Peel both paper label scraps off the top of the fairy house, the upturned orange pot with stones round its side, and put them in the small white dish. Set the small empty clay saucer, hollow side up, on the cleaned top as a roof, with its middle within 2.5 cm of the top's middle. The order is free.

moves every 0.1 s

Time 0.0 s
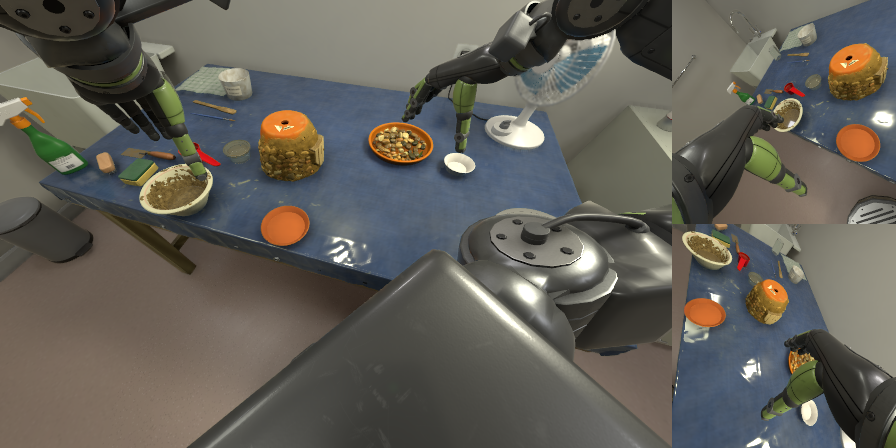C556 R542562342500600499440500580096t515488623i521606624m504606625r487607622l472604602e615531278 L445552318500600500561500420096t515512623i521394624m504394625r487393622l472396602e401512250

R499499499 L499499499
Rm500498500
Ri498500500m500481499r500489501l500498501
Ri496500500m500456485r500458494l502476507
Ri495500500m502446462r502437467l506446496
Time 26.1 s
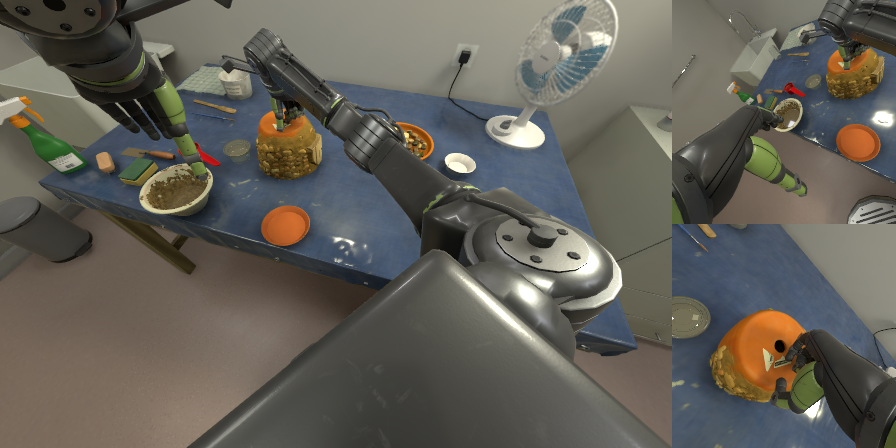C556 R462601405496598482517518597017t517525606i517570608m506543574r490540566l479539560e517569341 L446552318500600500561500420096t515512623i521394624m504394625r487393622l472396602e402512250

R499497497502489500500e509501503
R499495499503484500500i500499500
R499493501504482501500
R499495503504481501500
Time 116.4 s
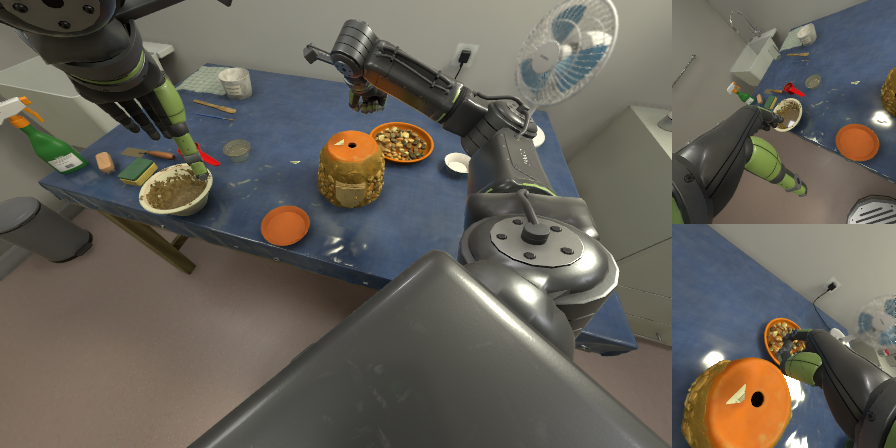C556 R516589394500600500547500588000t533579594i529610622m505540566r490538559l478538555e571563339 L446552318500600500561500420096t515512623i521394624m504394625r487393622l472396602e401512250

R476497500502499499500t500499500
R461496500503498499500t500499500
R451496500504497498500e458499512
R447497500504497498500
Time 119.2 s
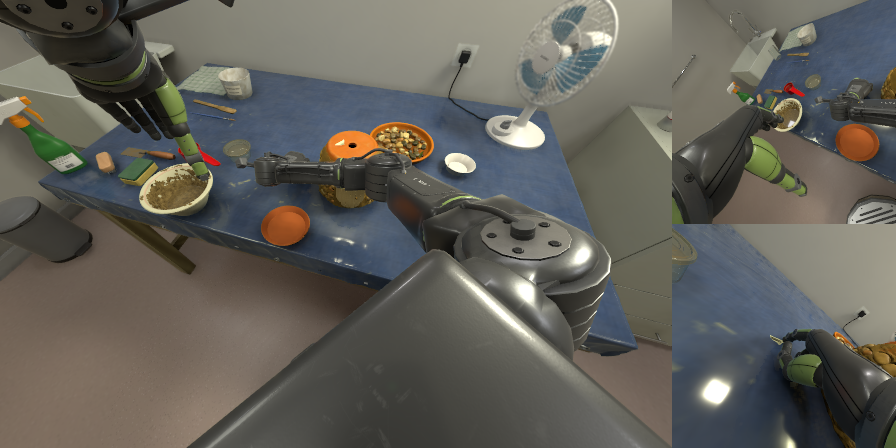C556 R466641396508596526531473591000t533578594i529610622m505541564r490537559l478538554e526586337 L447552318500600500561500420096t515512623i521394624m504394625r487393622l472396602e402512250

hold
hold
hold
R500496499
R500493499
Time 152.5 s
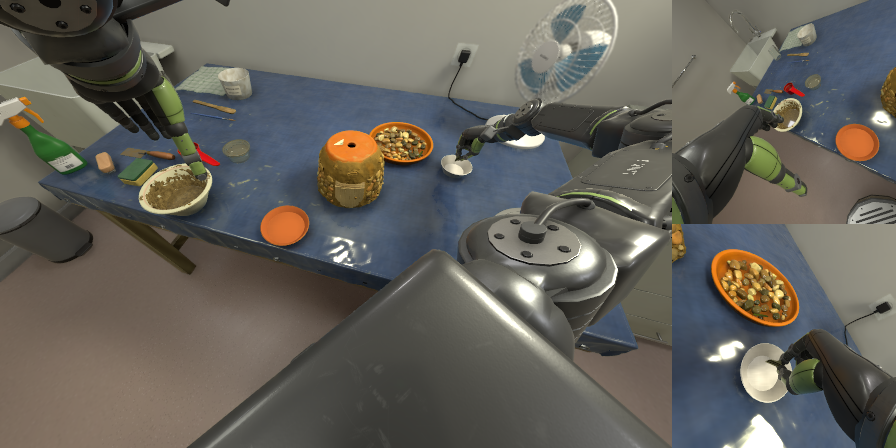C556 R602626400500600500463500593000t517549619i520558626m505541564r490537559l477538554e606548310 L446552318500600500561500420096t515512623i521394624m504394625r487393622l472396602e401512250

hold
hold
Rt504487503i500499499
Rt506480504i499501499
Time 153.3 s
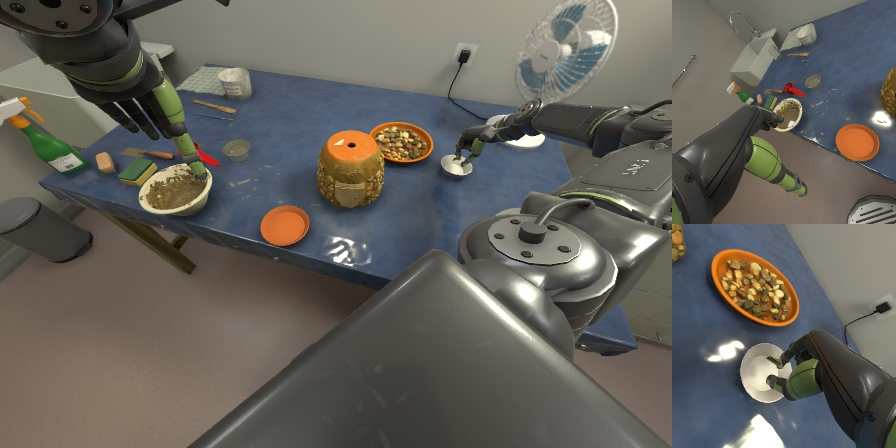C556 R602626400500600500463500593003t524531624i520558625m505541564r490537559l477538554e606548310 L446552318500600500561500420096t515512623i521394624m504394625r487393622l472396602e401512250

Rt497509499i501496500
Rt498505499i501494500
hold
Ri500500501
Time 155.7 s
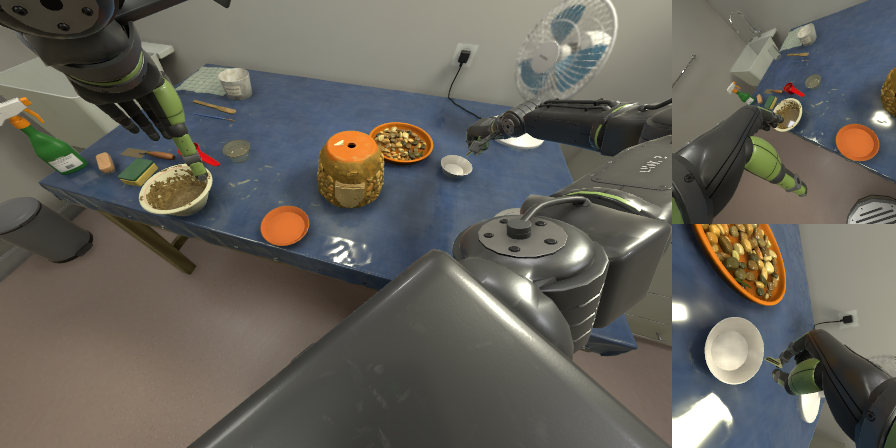C556 R614622405543589517463500593000t521541623i522558626m505541564r490537559l477538554e607544307 L446552318500600500561500420096t515512623i521394624m504394625r487393622l472396602e401512250

R508502502507500484500i500492498
R506505501506500483500i498494498
R504506501506499483500i497498499
R501506500507499484500t501502499i498503499
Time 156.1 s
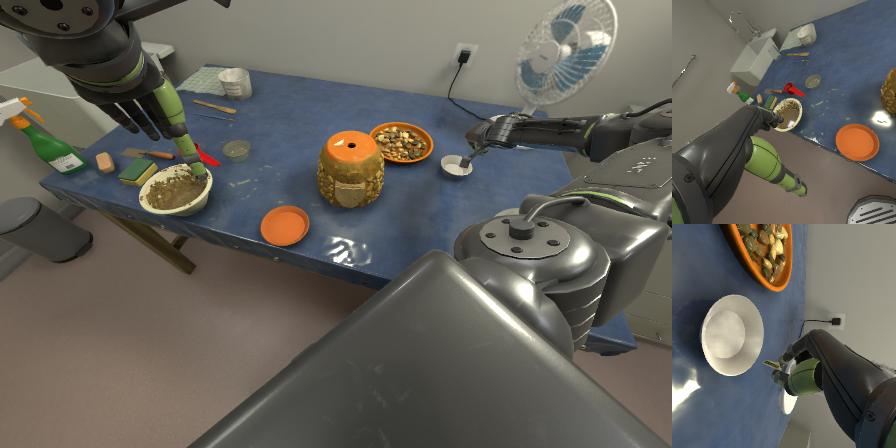C556 R617624407562574524463501593000t521540623i521552625m505541564r490537559l477538554e607546309 L446552318500600500561500420096t515512623i521394624m504394625r487393622l472396602e401512250

R498506499507500484500t501503499i497507500
R496506498505500489500t501504498i498508500
R495506498t500502499i499510502
R495503497501500499500t500499500i502506502
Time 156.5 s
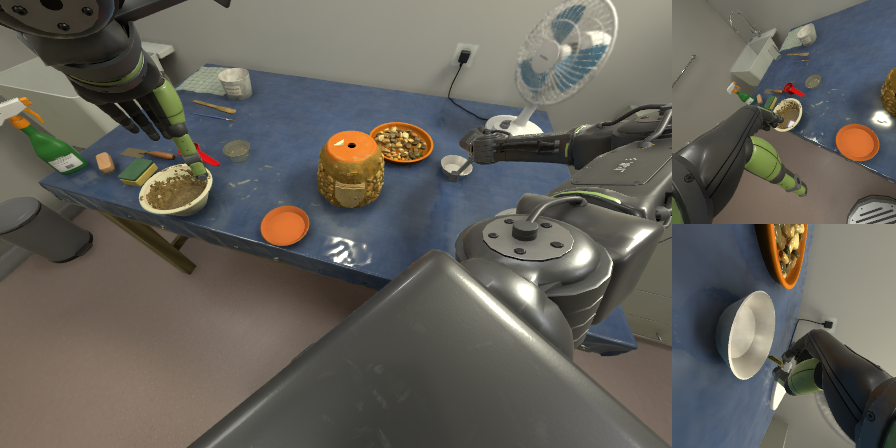C556 R617627407573562529463500593000t522544622i519562625m505541564r490537559l477538554e605549311 L446552318500600500561500420096t515512623i521394624m504394625r487393622l472396602e401512250

R493500496i503496501
R493497495t500498501i503492500
R493494496i503492500
R493493496i501490498
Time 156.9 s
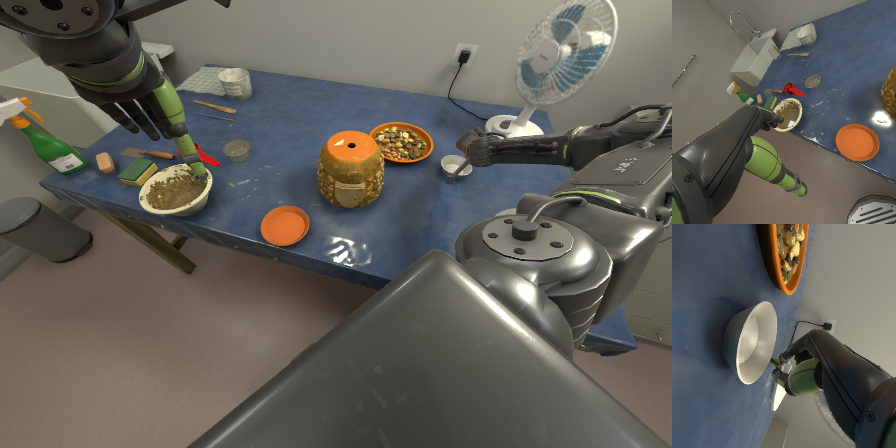C556 R614626405573562530463500593000t521541623i523557626m505541564r490537559l477538554e606548311 L446552318500600500561500420096t515512623i521394624m504394625r487393622l472396602e401512250

R492494496i499491497
R491495495i497498498
R491497495t499501500i498507501
R493498496t499503499i498508501
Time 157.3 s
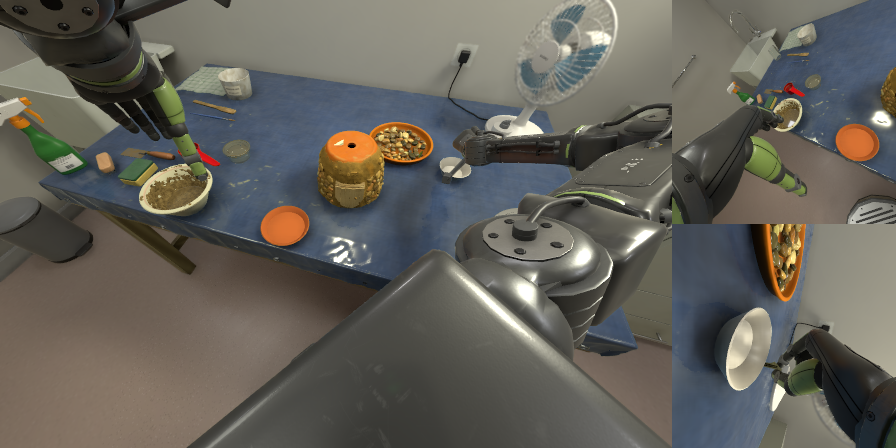C556 R610625404573562529463500593000t521540623i521554625m505541564r490537559l477538554e606548310 L446552318500600500561500420096t515512623i521394624m504394625r487393622l472396602e401512250

Rt500503499i497507500
Rt500501500i497506500
Rt501499500i499502500
Ri503497500
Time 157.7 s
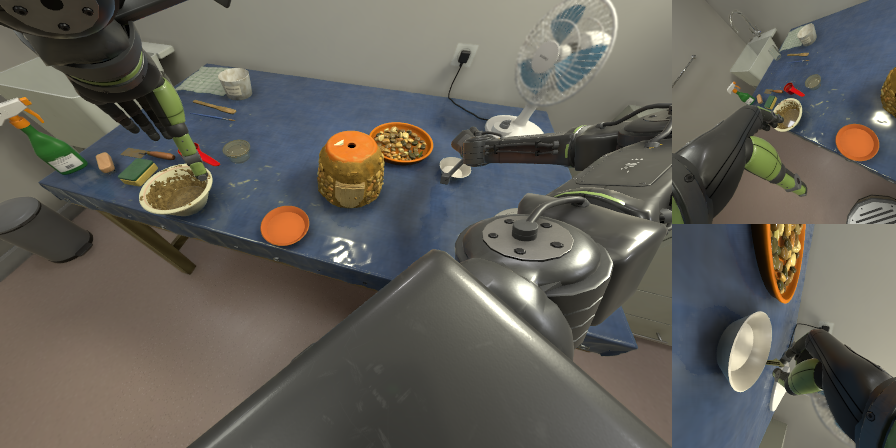C556 R610625404573562529463500593000t521542623i518563626m505541564r490537559l477538554e606548310 L446552318500600500561500420096t515512623i521394624m504394625r487393622l472396602e401512250

Ri503492500
Ri503492500
Ri502492499
Ri501494498
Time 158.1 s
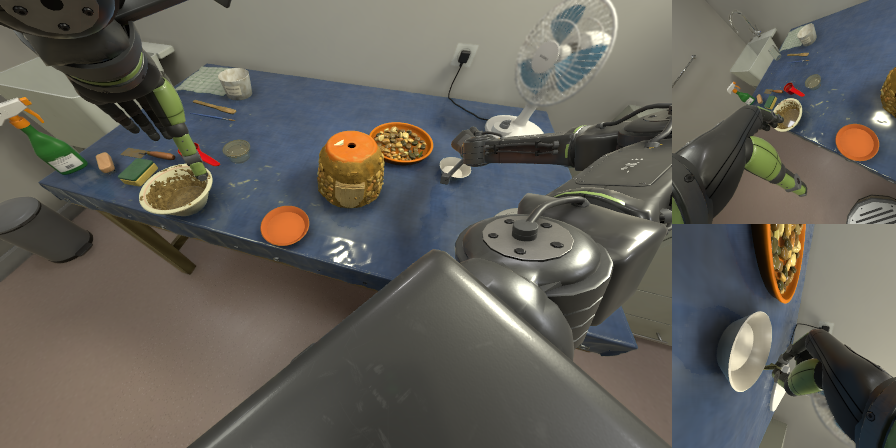C556 R610625404573562529463500593000t521541623i522554626m505541564r490537559l477538554e606548310 L446552318500600500561500420096t515512623i521394624m504394625r487393622l472396602e401512250

Ri499498498
Rt499511497i500504500
Rt499513497i500507501
Ri501509501
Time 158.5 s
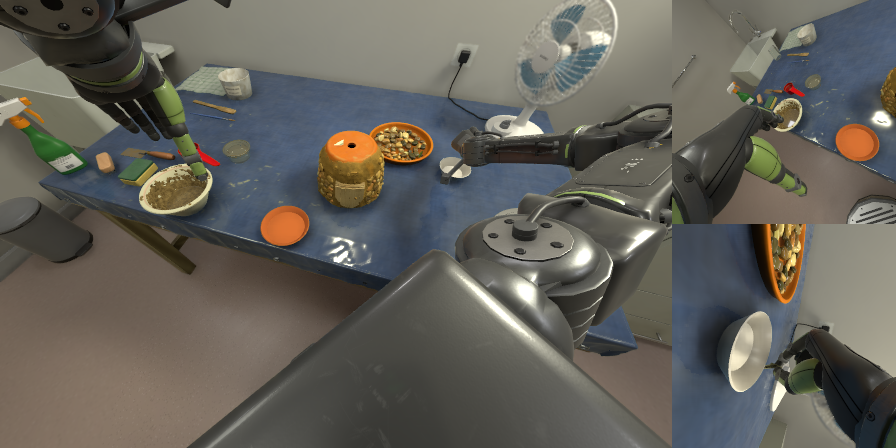C556 R610625404573562529463500593000t520547622i523558626m505541564r490537559l477538554e606548310 L446552318500600500561500420096t515512623i521394624m504394625r487393622l472396602e401512250

Ri501507501
Rt502504498i501502501
Rt502504498i500494500
Rt500504499
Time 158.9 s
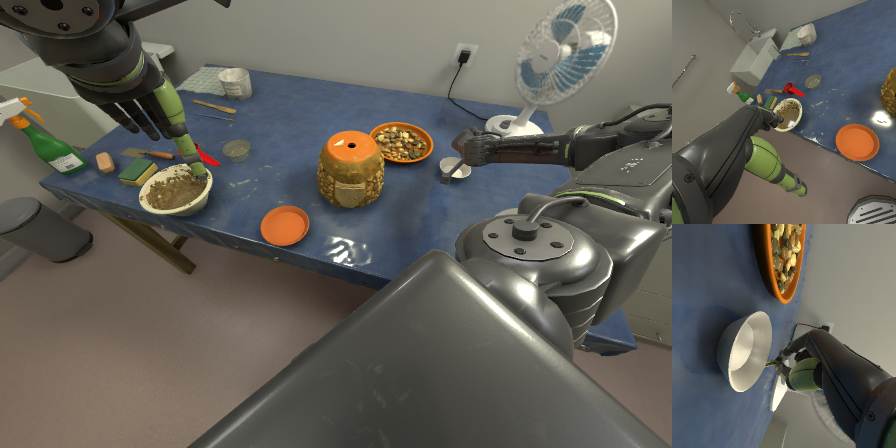C556 R609625404573562529463500593000t522553620i524564627m505541564r490537559l477538554e606548310 L446552318500600500561500420096t515512623i521394624m504394625r487393622l472396602e401512250

Rt500503499i499491499
Rt501503499i499491498
Rt503503498
Rt503504498i499493498
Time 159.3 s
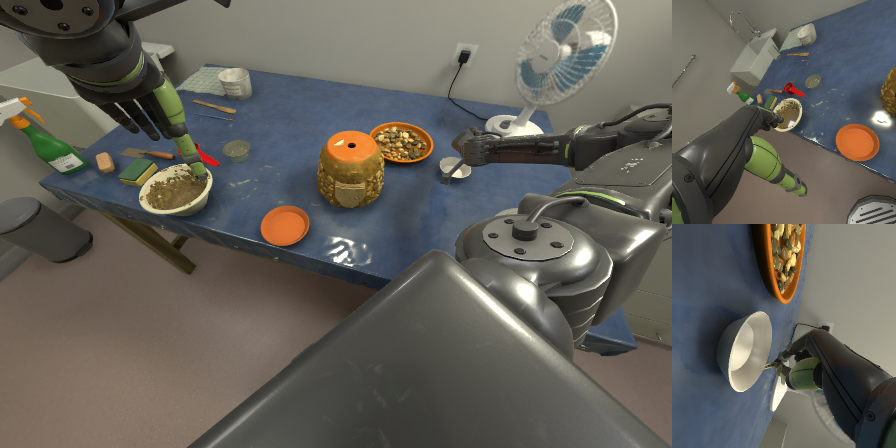C556 R609625404573562529463500593000t522552621i524561627m505541564r490537559l477538554e606548310 L446552318500600500561500420096t515512623i521394624m504394625r487393622l472396602e401512250

Rt504505498
hold
Rt505483504i500499500
Rt506475505
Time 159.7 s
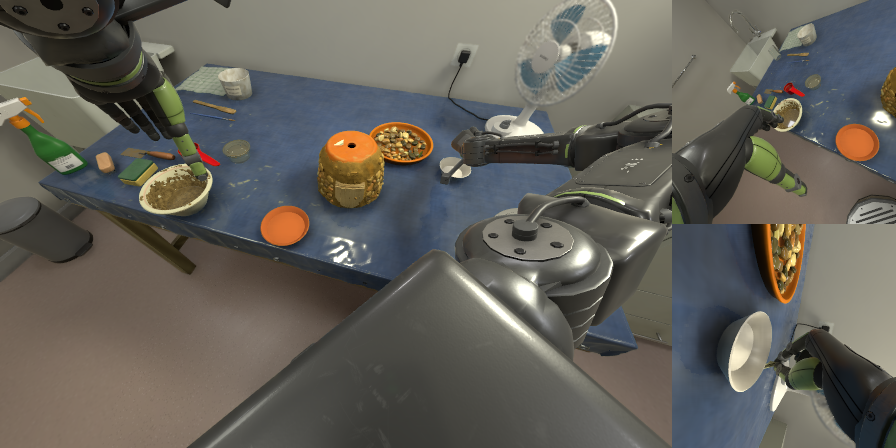C556 R610625404573562529463500593000t524549622i525560627m505541564r490537559l477538554e606548310 L446552318500600500561500420096t515512623i521394624m504394625r487393622l472396602e401512250

Rt505475504
Rt497489502i500501500
Rt494503500
Rt495509499
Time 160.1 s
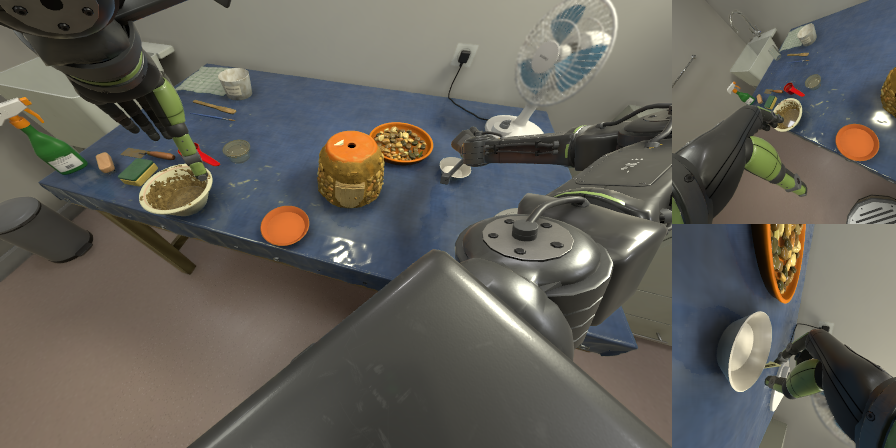C556 R610625404573562529463500593007t525528626i525560627m505541564r490537559l477538554e606548310 L446552318500600500561500420096t515512623i521394624m504394625r487393622l472396602e401512250

hold
Rt499505499
hold
hold
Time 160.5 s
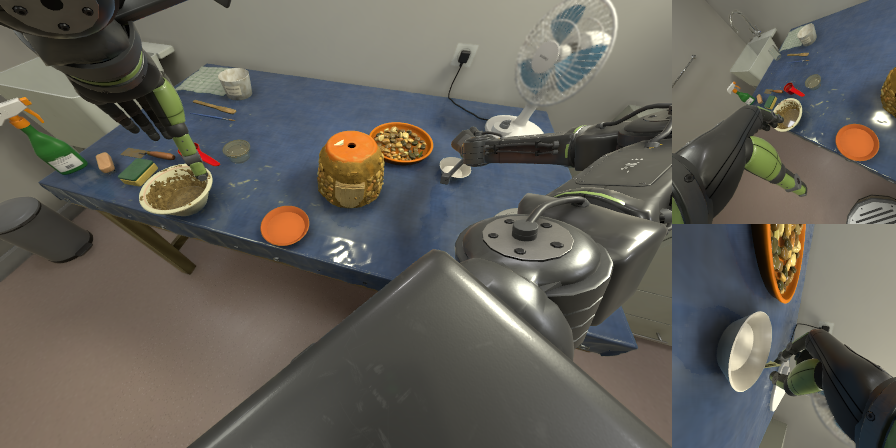C556 R610625404573562529463500593000t522536625i525561627m505541564r490537559l477538554e606548310 L446552318500600500561500420096t515512623i521394624m504394625r487393622l472396602e401512250

R501491500496500504500
R502485500492501509500
R499484498491501511500
R494488496491501512500
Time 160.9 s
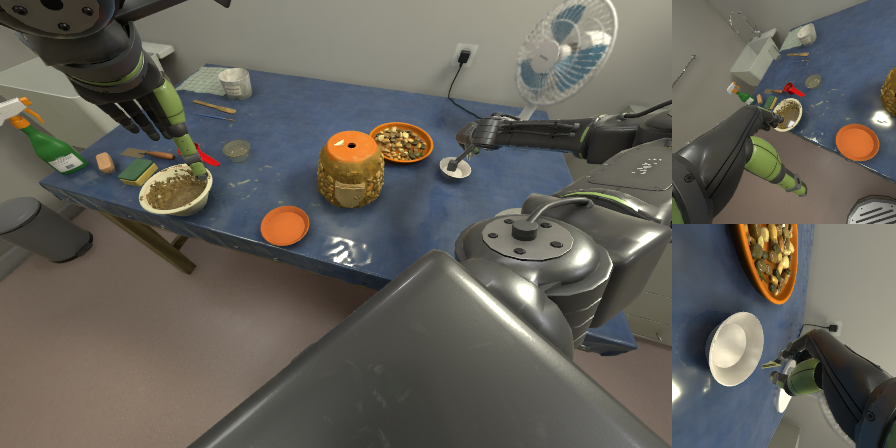C556 R609621403565573521463505593000t522537624i525561627m505541564r490537559l477538554e607546308 L446552318500600500561500420096t515512623i521394624m504394625r487393622l472396602e401512250

R489493494491501512500
R486498493490501511500
R486503492490501511500
R488507493491502511500
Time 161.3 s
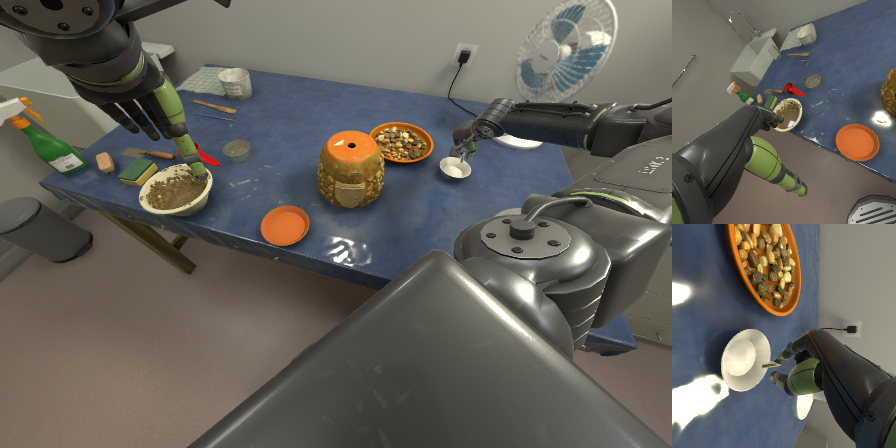C556 R603621400551585509463512592000t522537624i525561627m505541564r490537559l477538554e607544307 L446552318500600500561500420096t515512623i521394624m504394625r487393622l472396602e401512250

R491508494491502511500
R493508496491502511500
R496504497494501507500
hold
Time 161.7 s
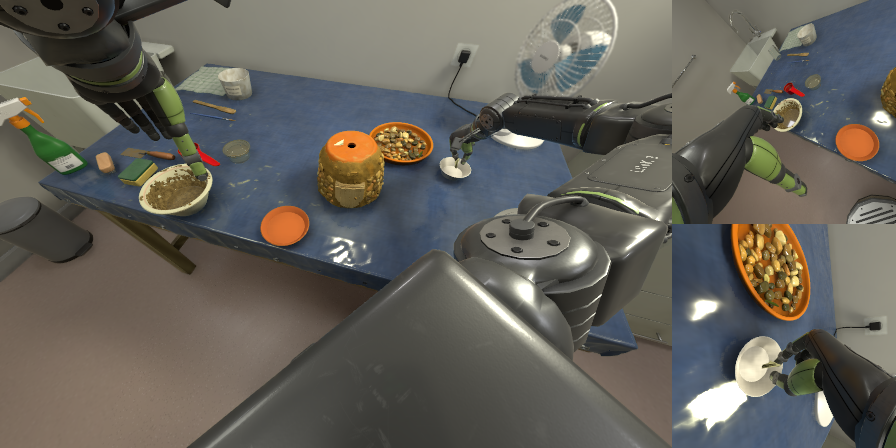C556 R600625399541591499463518591000t522537624i525561627m505541564r490537559l477538554e606546310 L446552318500600500561500420096t515512623i521394624m504394625r487393622l472396602e401512250

hold
hold
Rt511496500
hold
Rt508496500
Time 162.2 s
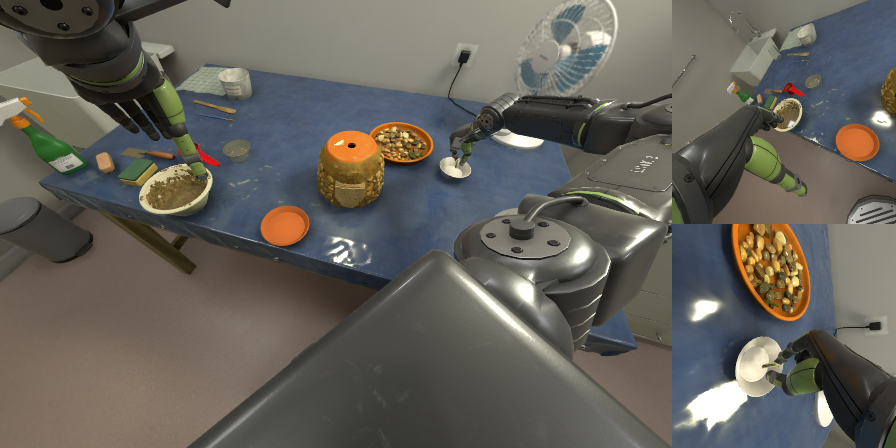C556 R600625399541591499463517591002t531534625i525561627m505541564r490537559l477538554e606546310 L446552318500600500561500420096t515512623i521394624m504394625r487393622l472396602e401512250

hold
hold
hold
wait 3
R497503497496500495500
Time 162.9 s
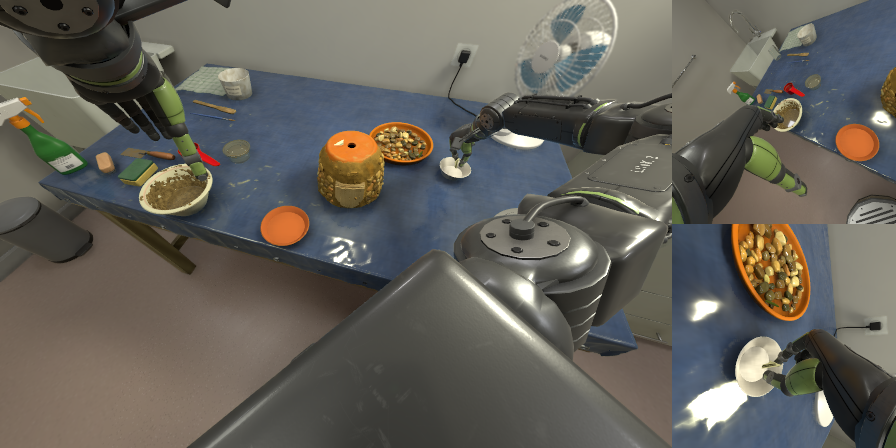C556 R600625399542591499463518591003t533532625i525561627m505541564r490537559l477538554e606546310 L446552318500600500561500420096t515512623i521394624m504394625r487393622l472396602e401512250

R495508494493499489500
R494509494493498489500
R495508495495498492500
R497507497499499496500
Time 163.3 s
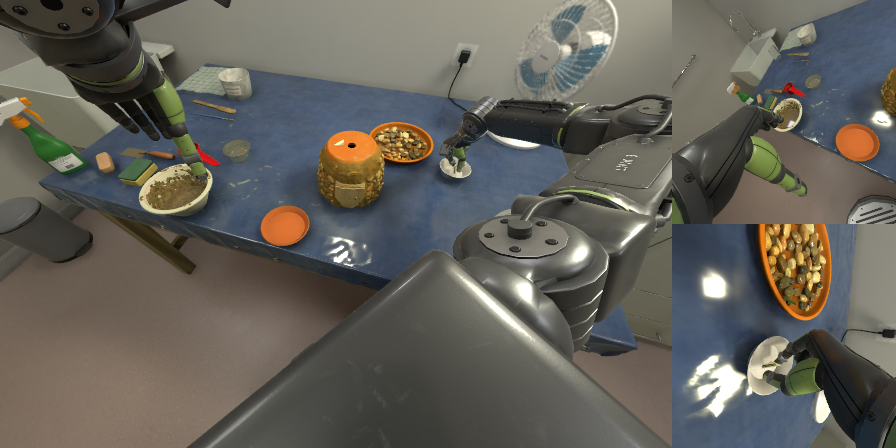C556 R599629397554584492464531588004t533532625i525561627m505541564r490537559l477538554e604548314 L446552318500600500561500420096t515512623i521394624m504394625r487393622l472396602e401512249

R498506499503500500500
R499505499507500503500
R500504498509500504500
R500502498506500503500
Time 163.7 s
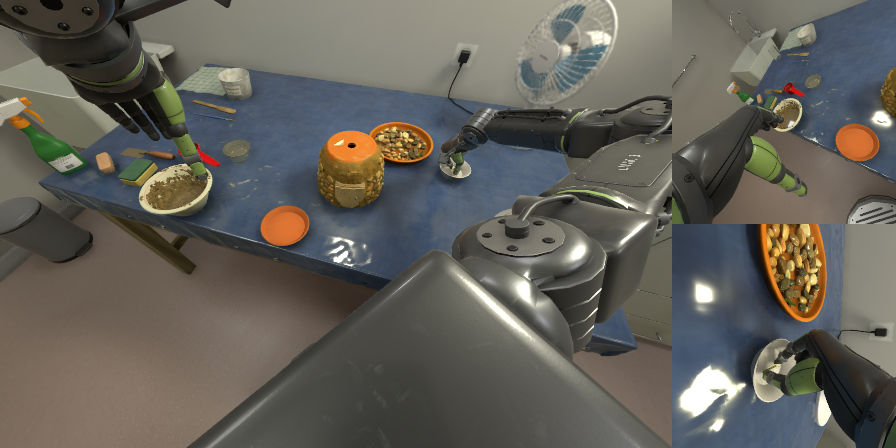C556 R598632397551586500464521591003t533532625i525560627m505541564r490537559l477538554e604548312 L446552318500600500561500420096t515512623i521394624m504394625r487393622l472396602e401512250

hold
hold
hold
Rt498504500
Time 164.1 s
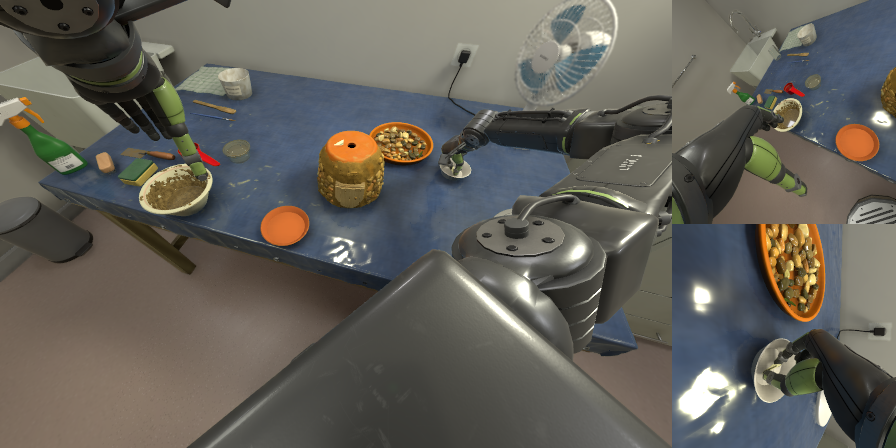C556 R598632397550586500464521591003t533532625i525560627m505541564r490537559l477538554e605547312 L446552318500600500561500420096t515512623i521394624m504394625r487393622l472396602e401512250

hold
hold
hold
hold
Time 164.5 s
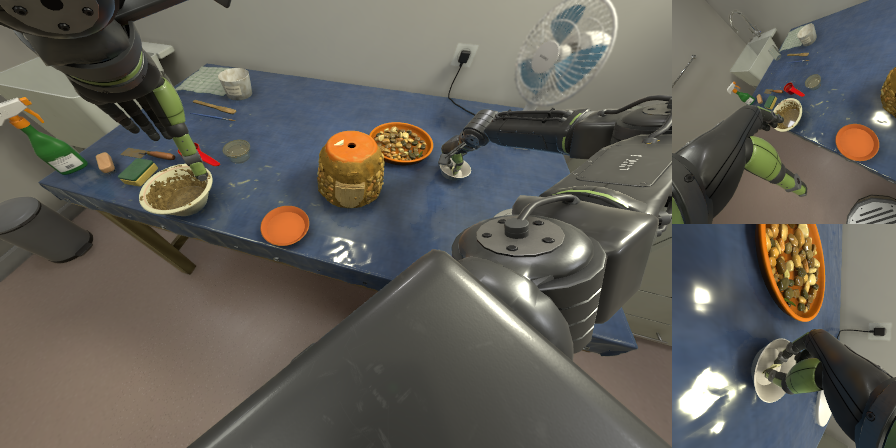C556 R598632397550587500464521591000t531536625i525560627m505541564r490537559l477538554e605547312 L446552318500600500561500420096t515512623i521394624m504394625r487393622l472396602e401512250

hold
hold
hold
hold
R500499498506500502500
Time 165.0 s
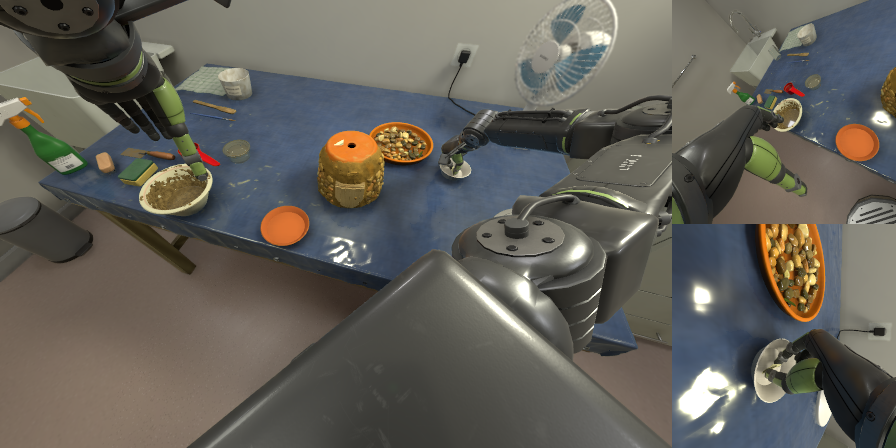C556 R598632397550587500464521591000t531536625i525560627m505541564r490537559l477538554e605547312 L446552318500600500561500420096t515512623i521394624m504394625r487393622l472396602e401512250

R501499496511500504500
R502499495513500505500
R501499495513500505500
R500500495512500505500
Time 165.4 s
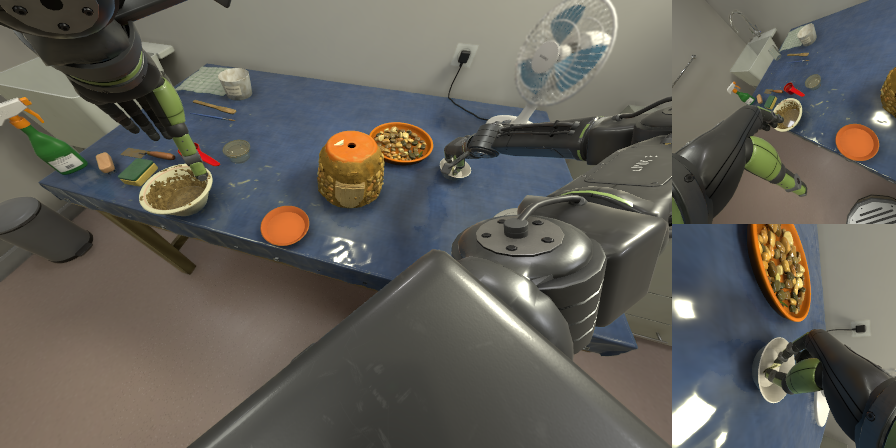C556 R599632397545588516463502593000t531536625i525561627m505541564r490537559l477538554e607545308 L446552318500600500561500420096t515512623i521394624m504394625r487393622l472396602e401512250

R500500496511500505500t501500500
R500500497507500503500
Rt501501499
hold
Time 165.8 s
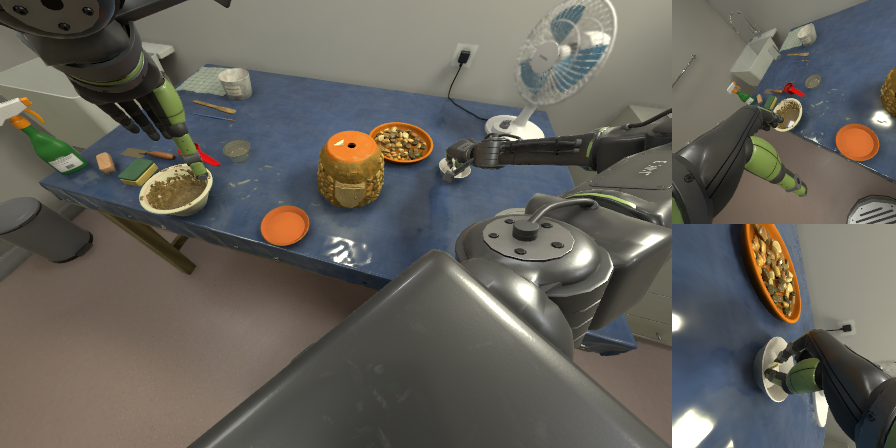C556 R598632396541588525463491593000t531536625i525562627m505541564r490537559l477538554e609545305 L446552318500600500561500420096t515512623i521394624m504394625r487393622l472396602e401512250

hold
R501501499501500502500t501501499
R501502499502499503500
R501502499502500502500t501500501
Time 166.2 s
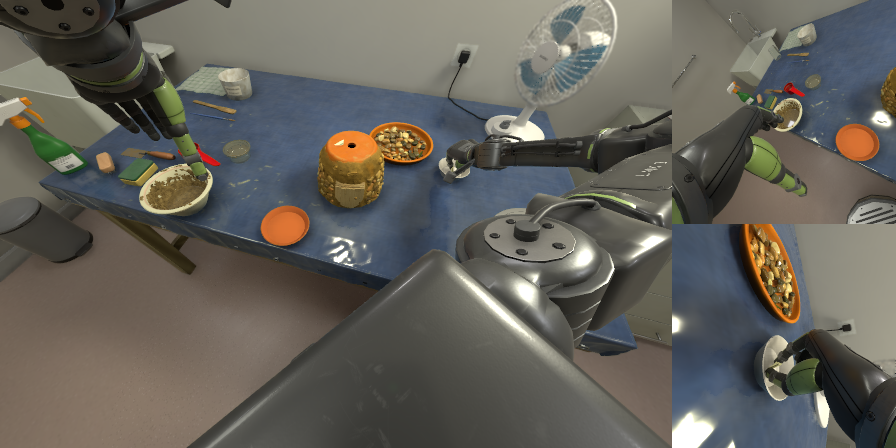C556 R599633396538589526463489592000t530537623i525562627m505541564r490537559l477538554e609545305 L446552318500600500561500420096t515512623i521394624m504394625r487393622l472396602e401512250

Rt502499502
Rt501498502
Rt501497502
Rt501496501
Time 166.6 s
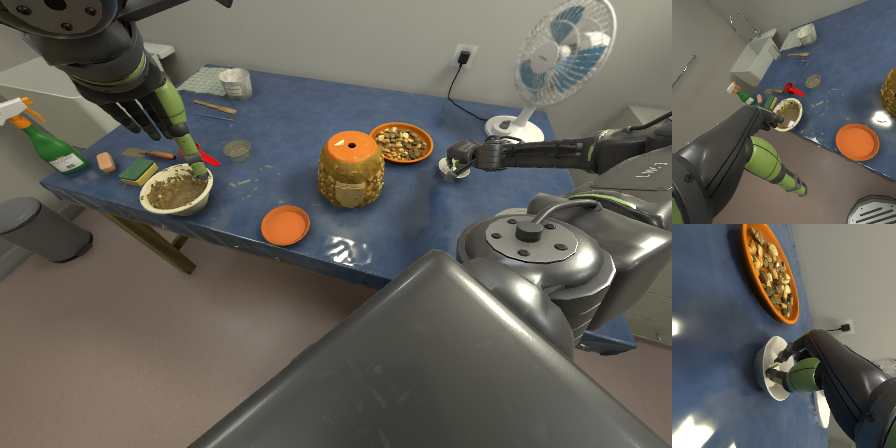C556 R599632397537589527463487592000t529537625i525562628m505541564r490537559l477538554e610545305 L446552318500600500561500420096t515512623i521394624m504394625r487393622l472396602e401512251

R501501501497500497500t501495500
R501499502491500493500t501494499
R499498503487500491500t501494499
R497497503486500491500t502497498
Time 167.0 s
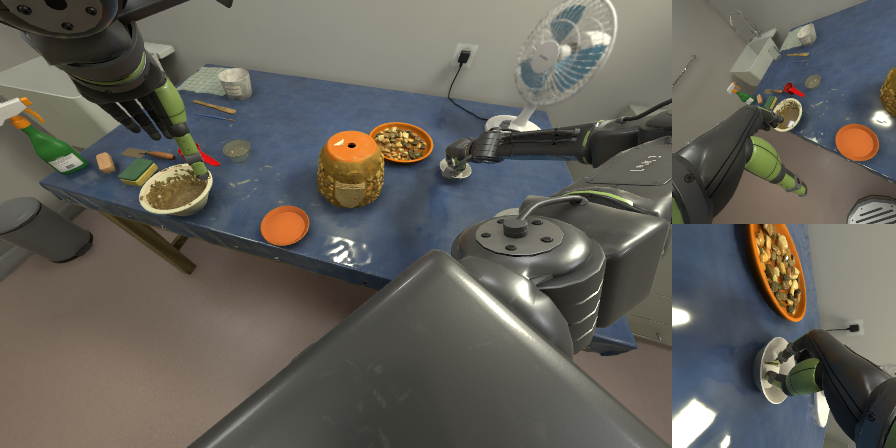C556 R599633397544588517463501593003t530532625i525561627m505541564r490537559l477538554e607544308 L446552318500600500561500420096t515512623i521394624m504394625r487393622l472396602e401512250

R497496502486500492500t502502500
R497497502486500492500t501504500
R498498501490500494500t500504501
R498498500495500497500
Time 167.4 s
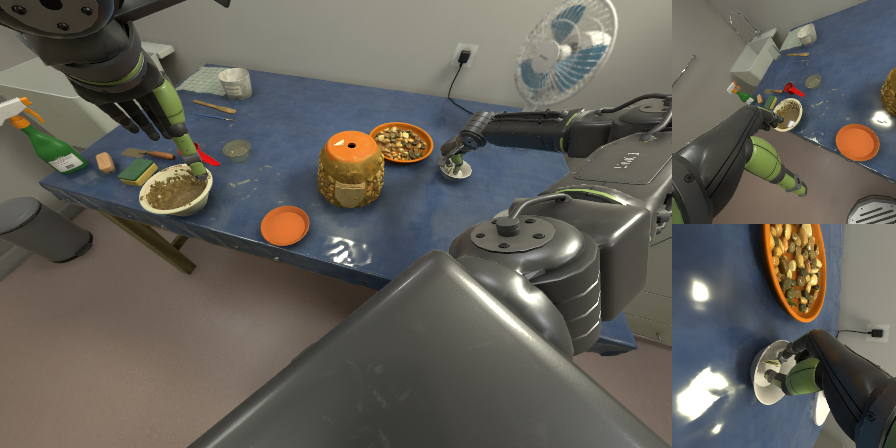C556 R598632397553585500464523590001t531535624i525561627m505541564r490537559l477538554e604547313 L446552318500600500561500420096t515512623i521394624m504394625r487393622l472396602e401512250

hold
hold
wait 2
Rt502500500
Rt510500499
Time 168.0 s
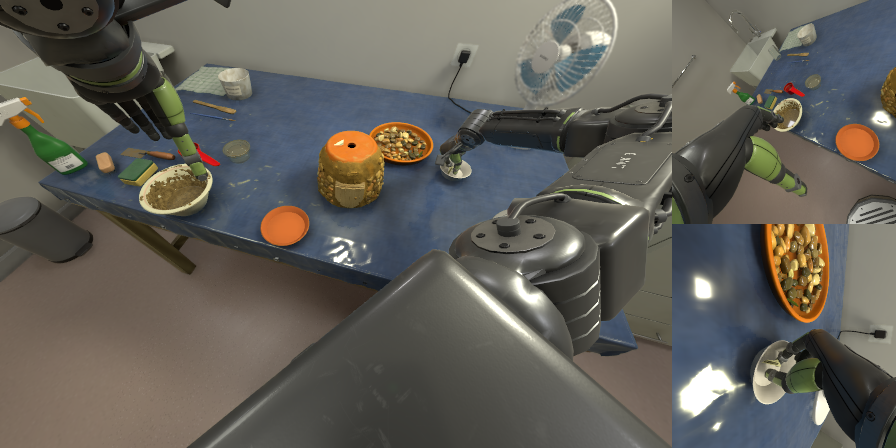C556 R598632397554584499464524590000t532536625i525561627m505541564r490537559l477538554e604548314 L446552318500600500561500420096t515512623i521394624m504394625r487393622l472396602e401512250

hold
Rt508500498
hold
hold
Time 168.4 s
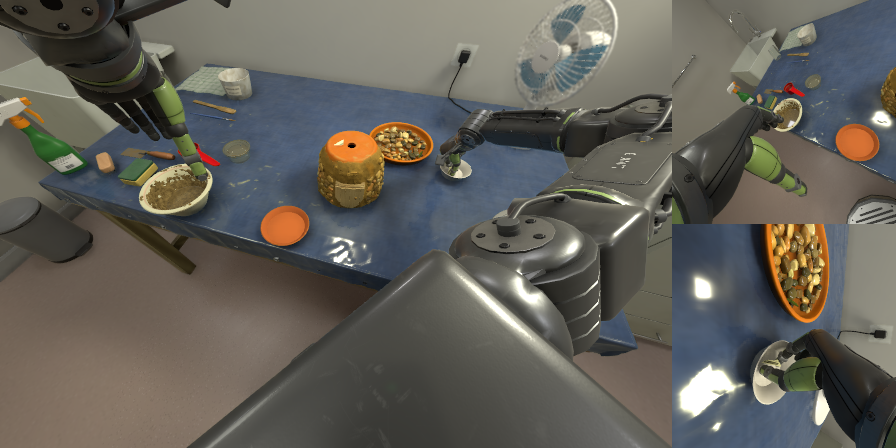C556 R598632397554584499464524590000t542536623i525561627m505541564r490537559l477538554e604548314 L446552318500600500561500420096t515512623i521394624m504394625r487393622l472396602e401512250

hold
hold
hold
R501498499497499495500
R501497500494498490500
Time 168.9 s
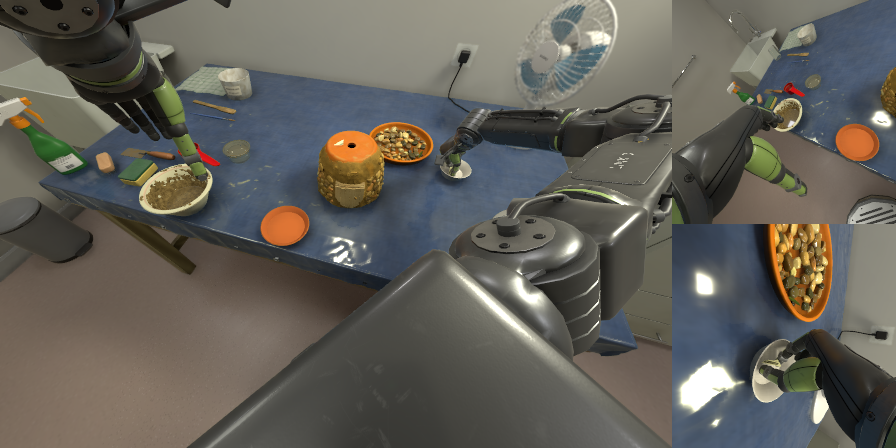C556 R599632397558581497464529589000t543536623i525561627m505541564r490537559l477538554e603548314 L446552318500600500561500420096t515512623i521394624m504394625r487393622l472396602e401512250

R501498501493497487500
R502498501493496487500
R501499500492496487500
R501498500493497488500
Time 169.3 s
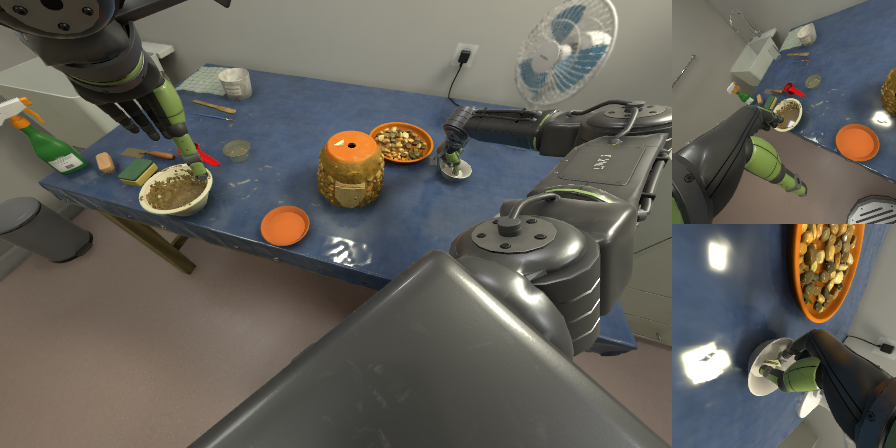C556 R600631398573568492467545583000t543536623i525561627m505541564r490537559l477538554e600552318 L446552318500600500561500420096t515512623i521394624m504394625r487393622l472396602e401512250

R500498499496498493500
R500498499
hold
R500499498500500500500
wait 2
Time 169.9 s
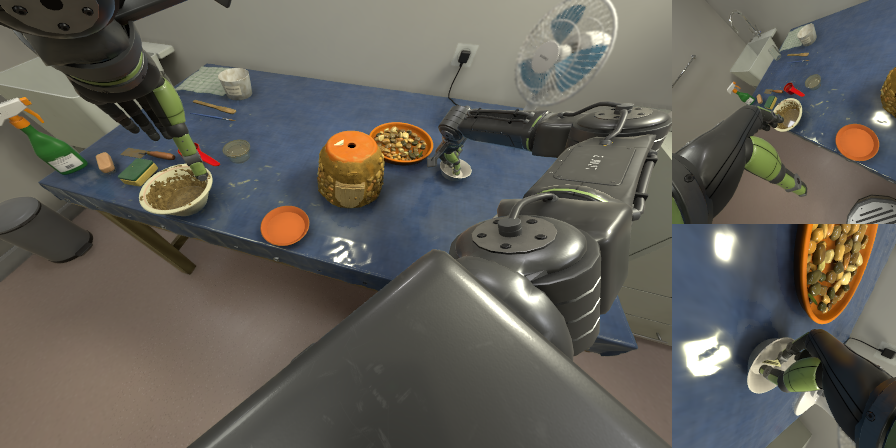C556 R600631398575565491468548581000t543536623i525561627m505541564r490537559l477538554e599554320 L446552318500600500561500420096t515512623i521394624m504394625r487393622l472396602e401512250

hold
R500499499
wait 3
Rt499511497
hold
hold
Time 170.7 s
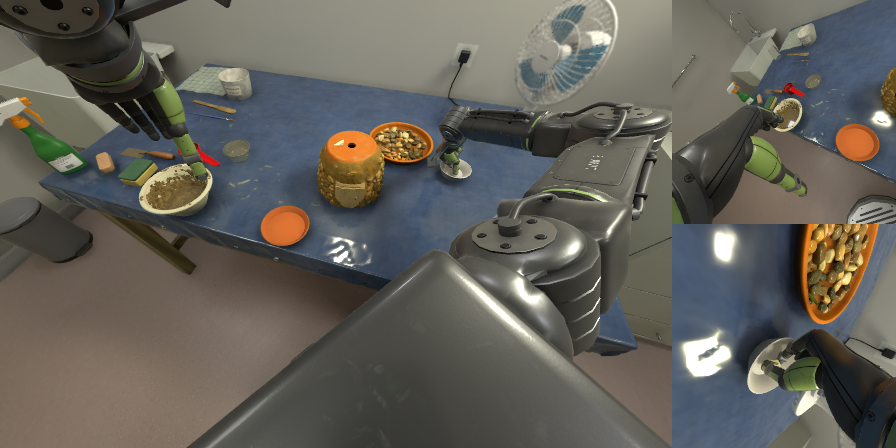C556 R600631398575565491468548581000t542544621i525561627m505541564r490537559l477538554e599554320 L446552318500600500561500420096t515512623i521394624m504394625r487393622l472396602e401512250

hold
hold
Rt500502499
hold
